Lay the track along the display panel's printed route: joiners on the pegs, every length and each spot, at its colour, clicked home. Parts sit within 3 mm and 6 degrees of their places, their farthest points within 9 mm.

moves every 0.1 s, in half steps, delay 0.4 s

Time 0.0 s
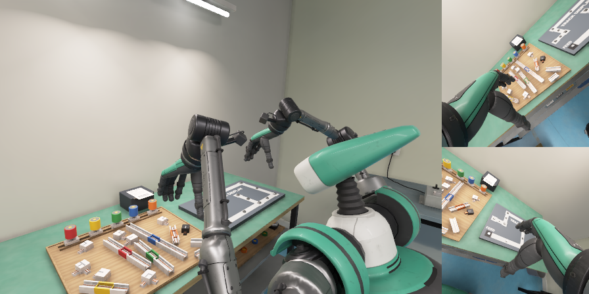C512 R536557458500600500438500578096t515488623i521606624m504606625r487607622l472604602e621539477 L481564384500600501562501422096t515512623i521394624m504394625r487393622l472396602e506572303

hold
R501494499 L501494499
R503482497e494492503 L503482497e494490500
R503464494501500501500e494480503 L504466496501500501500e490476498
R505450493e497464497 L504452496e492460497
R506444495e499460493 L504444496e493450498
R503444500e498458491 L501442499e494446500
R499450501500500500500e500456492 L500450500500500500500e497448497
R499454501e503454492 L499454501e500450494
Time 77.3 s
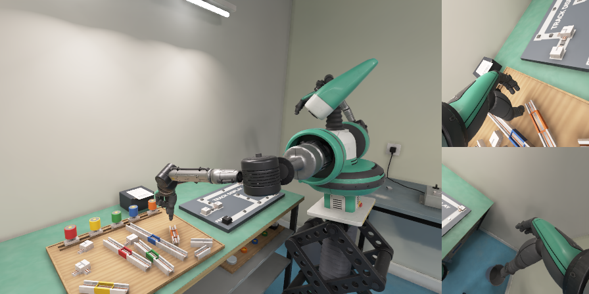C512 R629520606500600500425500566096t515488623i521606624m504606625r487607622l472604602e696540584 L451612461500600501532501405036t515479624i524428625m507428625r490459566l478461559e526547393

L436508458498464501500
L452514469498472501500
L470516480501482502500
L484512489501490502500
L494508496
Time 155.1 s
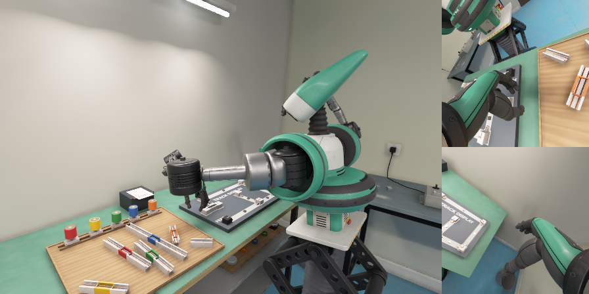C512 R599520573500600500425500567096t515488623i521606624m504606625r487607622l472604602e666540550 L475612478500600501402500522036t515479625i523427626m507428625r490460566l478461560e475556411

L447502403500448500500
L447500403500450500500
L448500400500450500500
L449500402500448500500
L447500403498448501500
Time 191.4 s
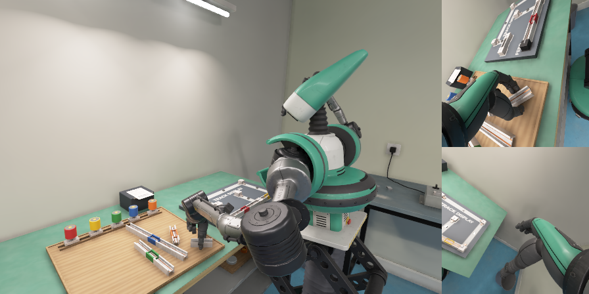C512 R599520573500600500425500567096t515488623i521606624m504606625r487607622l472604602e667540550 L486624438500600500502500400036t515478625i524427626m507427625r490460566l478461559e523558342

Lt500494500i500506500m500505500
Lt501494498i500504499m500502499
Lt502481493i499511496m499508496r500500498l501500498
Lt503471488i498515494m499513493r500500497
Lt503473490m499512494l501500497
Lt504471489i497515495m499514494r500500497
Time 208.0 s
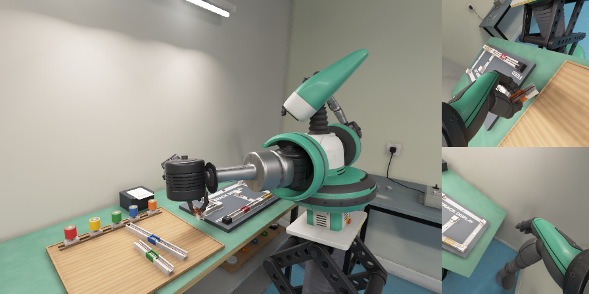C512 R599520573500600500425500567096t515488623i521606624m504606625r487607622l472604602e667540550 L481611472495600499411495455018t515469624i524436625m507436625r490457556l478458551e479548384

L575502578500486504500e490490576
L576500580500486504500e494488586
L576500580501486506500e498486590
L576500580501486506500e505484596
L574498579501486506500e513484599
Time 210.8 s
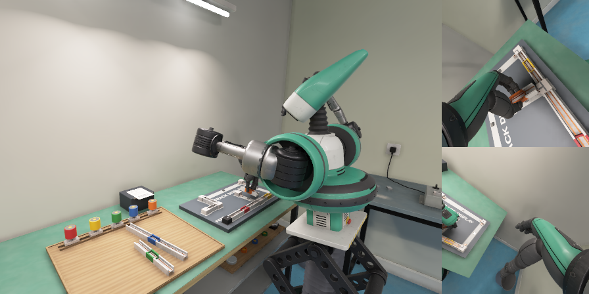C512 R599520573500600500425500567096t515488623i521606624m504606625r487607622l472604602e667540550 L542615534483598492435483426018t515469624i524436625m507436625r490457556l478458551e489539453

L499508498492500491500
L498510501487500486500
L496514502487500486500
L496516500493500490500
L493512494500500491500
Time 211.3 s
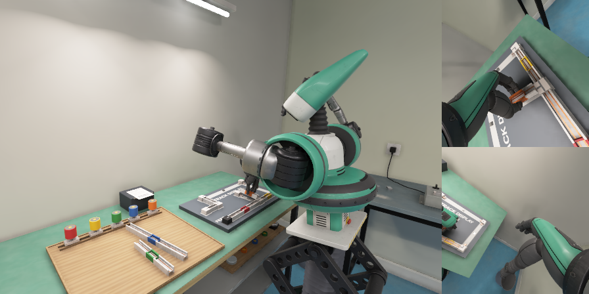C512 R599520573500600500425500567096t515488623i521606624m504606625r487607622l472604602e667540550 L542617534480598494436482425018t515468623i524436625m507436625r490457556l478458551e489539454

L491508489509500490500e483510477
L491506489515500485500
L493508490517500484500
L494508492513500490500
L498506494
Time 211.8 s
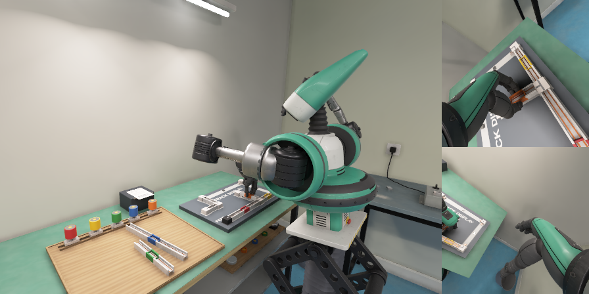C512 R599520573500600500425500567096t515488623i521606624m504606625r487607622l472604602e667540550 L541620534490599487434484426018t515468623i524436625m507436625r490457556l478458551e488546453

hold
hold
hold
Lt502486495i499508497m499508497
Lt500501500i500501500m500501500
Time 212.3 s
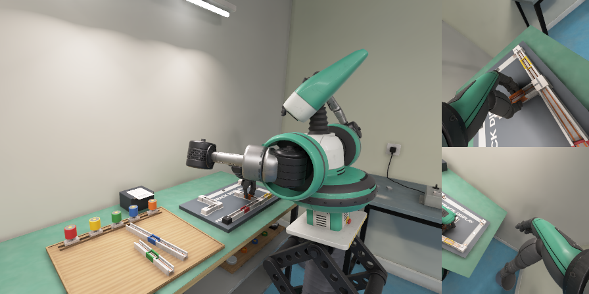C512 R599521573500600500425500567096t515488623i521606624m504606625r487607622l472604602e667540550 L540621533500600499434499425018t515468623i524435625m507435625r490457556l478458551e484549446

Li500499500m500499500
Lt500502500i500499500m500499500
Lt500502500i500498500m500499500
Lt500503500i500498500m500498500
Li500498500
Lm500499499
L500498500
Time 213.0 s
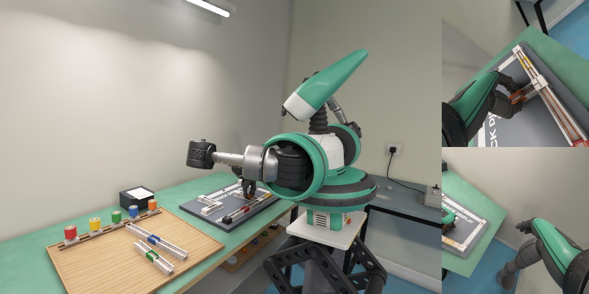C512 R599520573500600500425500567096t515488623i521606624m504606625r487607622l472604602e667540550 L540622533499600499434499425022t515470623i524433626m507433625r490457556l478458551e484549446

L502492504
L502486506
L502478504t500502500i500501499m500501500r500501502l500501501
L499478498499500498500t500502501i500501500r500502504l500501504
L495482493m500501501r500503505l501502506
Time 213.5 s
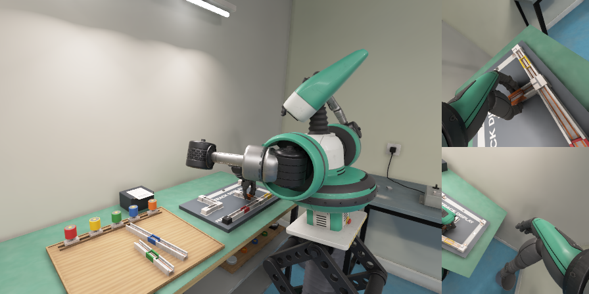C512 R599520573500600500425500567096t515488623i521606624m504606625r487607622l472604602e667540550 L540622532499600498434498425027t515472623i524430626m507430625r490457556l478458551e484549446

L490488487502500499500t500501501r500501506l501500504
L486494482504500498500l500500502
L485502480r500499503l500500502
L487508486r500500502
L492512492r500500502
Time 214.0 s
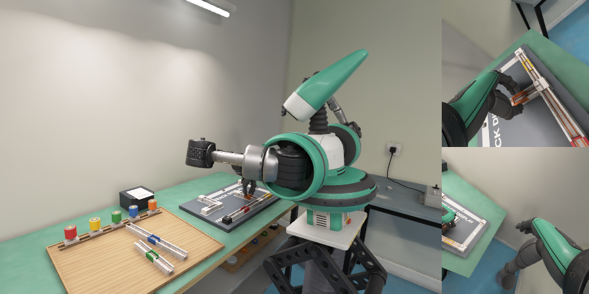C512 R599520573500600500425500567096t515488623i521606624m504606625r487607622l472604602e667540550 L540617532500600498434499425029t514474624i524431626m507431625r490459560l478460555e484548446

L497516497l501500501
L499520498r500501501e501504502
L498522496l500500501e501504502
L495530493500500500500l500501501e500510500
L494540492m499498501
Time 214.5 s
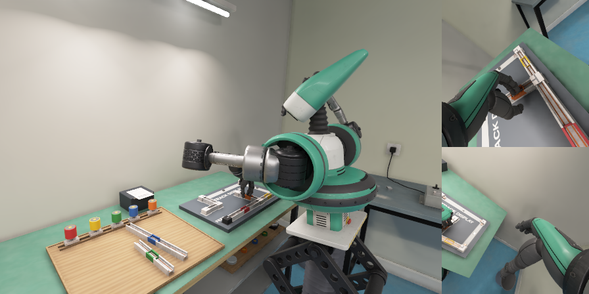C512 R599520573500600500425500567096t515488623i521606624m504606625r487607622l472604602e667540550 L537619529501600500434500425029t514475624i524431626m507431626r490459565l478460558e481548441

L493544490m499497502
L491544489m499496503
L491544489
L491544489m500496503
Lm500496503
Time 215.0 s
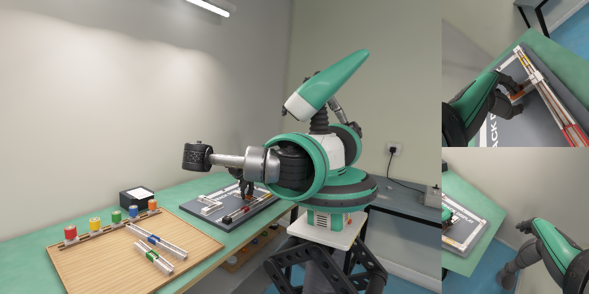C512 R599520572499600500425500567096t515488623i521606624m504606625r487607622l472604602e667540550 L537620529502600504434504425027t514475624i524432625m506434623r490460566l478461559e481549440

L492544491m500496503
Lm499496504
L494540492
L497522497m499495504
L501502502i500502500
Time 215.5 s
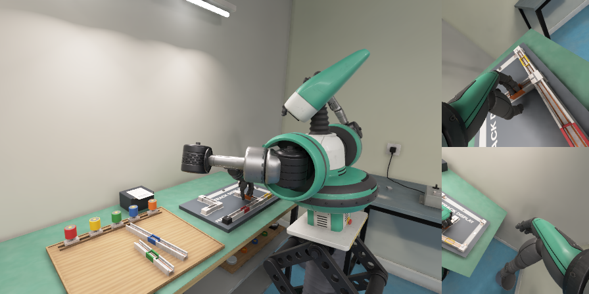C512 R599520572499600500425500567096t515488623i521606624m504606625r487607622l472604602e667540550 L537620529504600505434506425029t514475625i524430625m506432624r490460566l478461559e480551439

L502496504
L502492504
L500484500m500495502
L498474496t501502500i500500499m500495501
L489470485i500499500m501499499
L479470472m501502498e486478469
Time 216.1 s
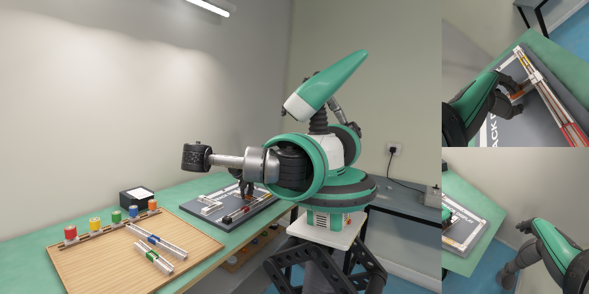C512 R599520573500600500425500567096t515488623i521606624m504606625r487607622l472604602e666540550 L537620529502600502434503425029t514475625i524431626m506432626r490460566l478461559e481550440

L465480454m500503498e482482449
L456488438e479492431
L444492426e478500414
L437500414e481506401
L432500409e488506392
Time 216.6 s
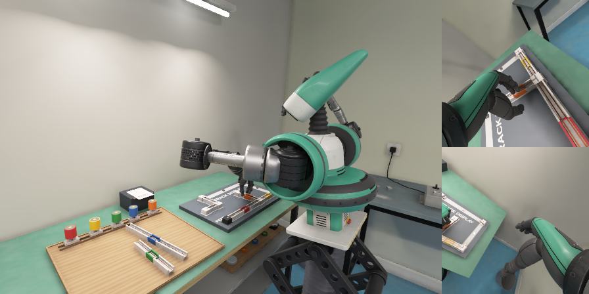C512 R599520573500600500425500567096t515488623i521606624m504606625r487607622l472604602e666540550 L535614526501600501434501425032t515477625i524431625m506428627r490460566l478461559e479546437

L432500408e497506388
L433502407e505506391
L432500408
L432500408
L430500408
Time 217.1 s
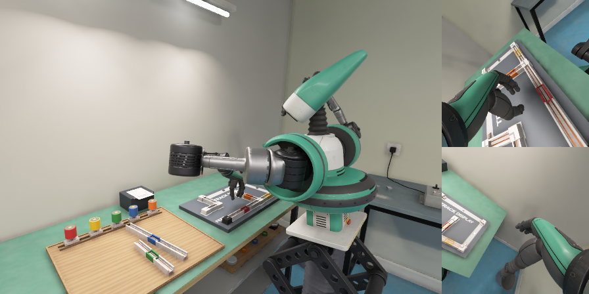C512 R599520573499600500425500567096t515488623i521606624m504606625r487607622l472604602e666540550 L520612508500600501434501425032t515477624i524431625m506429626r490460566l478461559e475545414

L430500408
L429500407
L431500406
L430500408
L430500408
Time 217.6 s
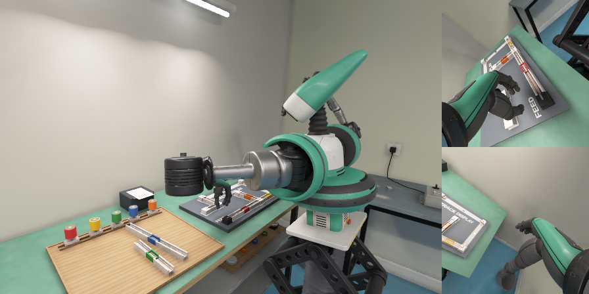C512 R599520573500600500425500567096t515488623i521606624m504606625r487607622l472604602e666540550 L503612485500600501434501425032t515477624i524431625m506429626r490460566l478461559e479548386

L430502408
L430500408500502500500
L430500408
L430500408
L430500408
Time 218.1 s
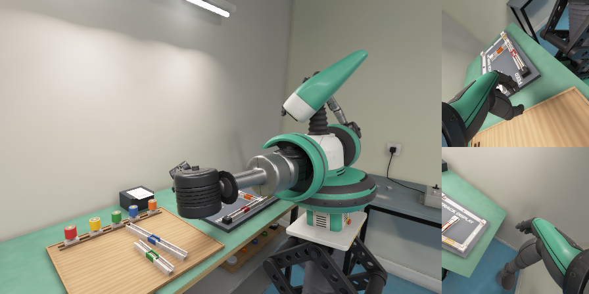C512 R599520573500600500425500567096t515488623i521606624m504606625r487607622l472604602e666540550 L485612461500600501434500425032t515477624i524431625m506429626r490460566l478461559e489549366

L431500410
L431500412
L439504420
L448506431
L460512448
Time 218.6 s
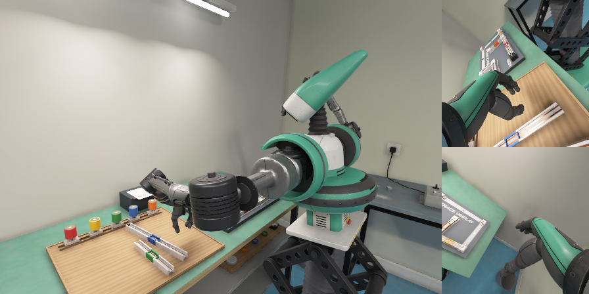C512 R599520573500600500425500567096t515488623i521606624m504606625r487607622l472604602e666540550 L468612438500600501433501426032t515477624i524431625m506430626r490460566l478461559e498549357

L471516463
L484516479
L493510490
hold
hold
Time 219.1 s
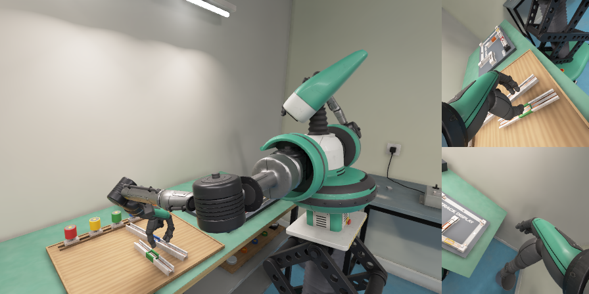C512 R599520573500600500425500567096t515488623i521606624m504606625r487607622l472604602e666540550 L453613419500600501433501426032t515477624i524431625m506430626r490460566l478461559e499548355

hold
L500504500
L500510500
L499520503
L500526504499502503500
L499530503
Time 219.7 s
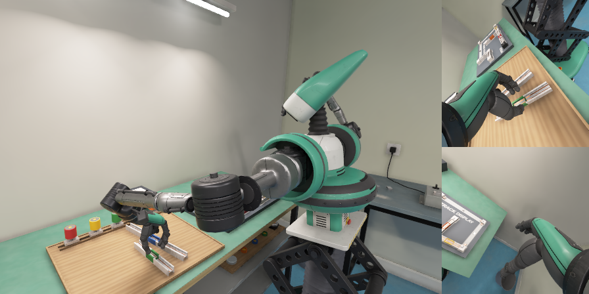C512 R599520573500600500425500567096t515488623i521606624m504606625r487607622l472604602e666540550 L451616416499600501433500426032t515477624i524431625m506430626r490460566l478461559e499549356

L500530500500500500500
L500522500
L500514500
hold
hold
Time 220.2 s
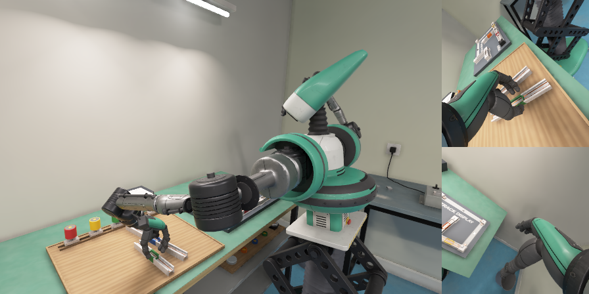C512 R599520573500600500425500567096t515488623i521606624m504606625r487607622l472604602e666540550 L451621417498600500432499426032t515477624i524431625m506430626r490460566l478461559e498549357

L502500499
Lt500495500i500505500m500506500
hold
Lt500495500i500506500m500506500
Lt500495500i500505500m500505500
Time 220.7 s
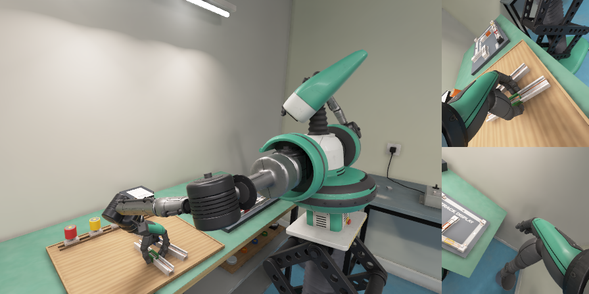C512 R599520573500600500425500567096t515488623i521606624m504606625r487607622l472604602e666540550 L451624417499600501433500426032t515477624i524431625m506430626r490460566l478461559e497549358

Lt500499500i500501500m500501500
Lt501487496i499506498m500506497r500500499l501500499
Lt502474490i498512495m500512494r500500497l501500497
Lt503471488i498514495m500514493
Li498514495r500500497l501500497
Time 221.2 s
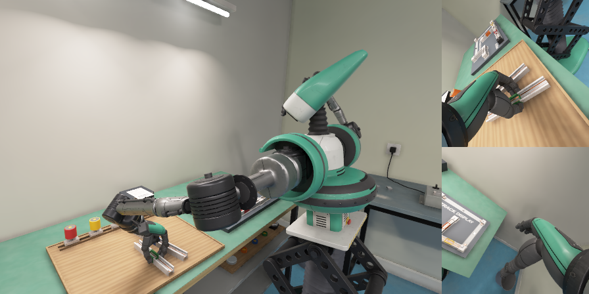C512 R599520573500600500425500567096t515488623i521606624m504606625r487607622l472604602e666540550 L451624417499600501433500426021t515472625i524437626m506436626r490460566l478461559e497549358

Lt503470488i498516494m499516493r500500497l501500498
Ll500499498
Lt503471488m498515493r500500497l500500498
Lt503472489i497514495m498514494l500500498
L500498500t503475491i497513496m498513495r500499497l500499498
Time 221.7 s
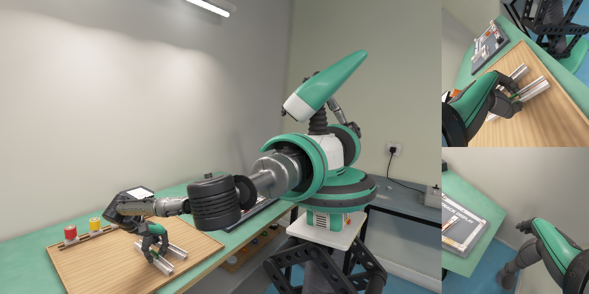C512 R599520573500600500425500567096t515488623i521606624m504606625r487607622l472604602e666540550 L451624417499600501433500426018t516470624i524437625m507437625r490460562l479461556e497549358

L500494500l500499498
L500490500t502476492i498513496
L501480502t502477492m500512495r500499499l500499499
L502472506t502478492i499512496m500511495
L511462515i499511496r499499499
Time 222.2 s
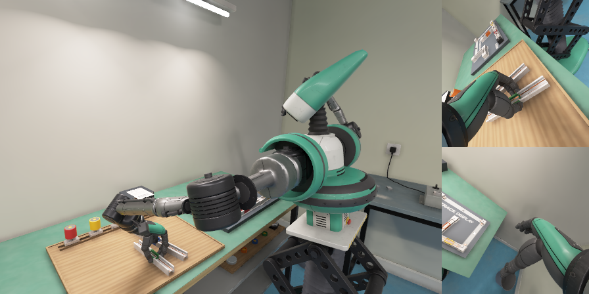C512 R599520573500600500425500567096t515488623i521606624m504606625r487607622l472604602e666540550 L451624417499600501433500426018t516470624i523437625m506437625r490460558l479460553e497549358

L521458528498500501500t502479493m500510496r499499499
L533460547
L544468562499500503500t502478492m500511495r500498499
L555478576499500503500
L563486586
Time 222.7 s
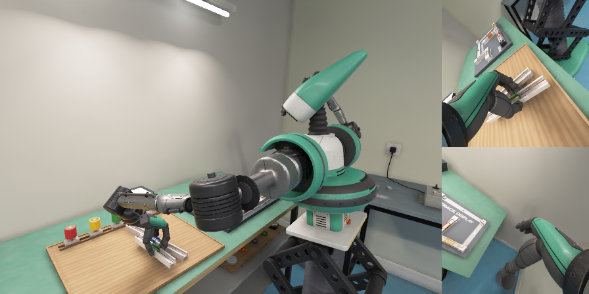C512 R599520573500600500425500567096t515488623i521606624m504606625r487607622l472604602e666540550 L452618419499600500433500426018t516470624i524437625m506437625r490459557l478459551e498549357

L568494592498500501500t502477492
L568498592t502476491i498512496
L567498593499498503500
L568498592499498503500m499512494
L568498592499500503500
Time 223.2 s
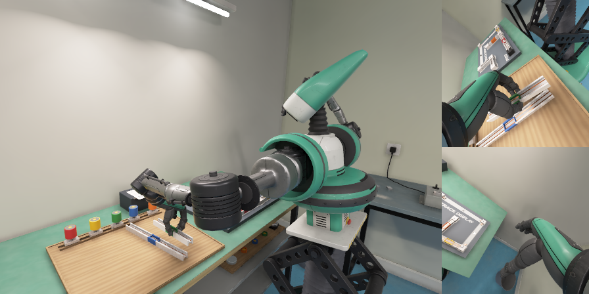C512 R599520573500600500425500567096t515488623i521606624m504606625r487607622l472604602e666540550 L465612436497600499433497426018t516470624i524437625m507437626r490457556l478459551e498548357

L568500592499500503500e458506555
L567500593499500503500e456502565
L567498593499500503500t503474491i498513496e457502571
L567498593499500503500m499513495e458502579
L568500592499498503500e462502588
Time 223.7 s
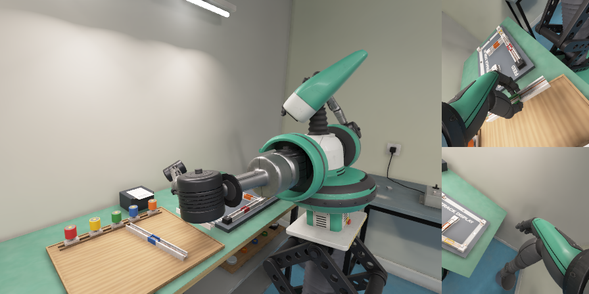C512 R599520573500600500425500567096t515488623i521606624m504606625r487607622l472604602e666540550 L482612460495600497433494426018t516470624i524437625m507437625r490457556l478459551e490550365

L567500593500498504500t502475491e466500593
L567500593t502477492i498512496m498512495e473500603
L567498593499500503500t502478493
L567498593499500503500t502479493i498511496m499511495
L567500593499500503500t502480493m500510495
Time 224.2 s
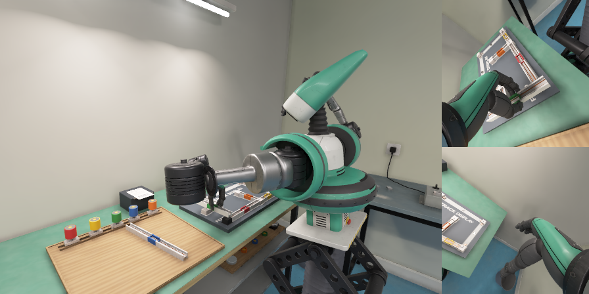C512 R599520573500600500425500567096t515488623i521606624m504606625r487607622l472604602e666540550 L500612483493600494434491425018t516470624i524437625m507437626r490457556l478459551e479550385

L567500593499498503500i499510497e506496615
L567498593500498504500t502479493e515492615
L567498593t502476492i498511496m499511495e525494613
L567500593499500503500t502475491i498512496m499512495e533500610
L567498593499500503500e542500608
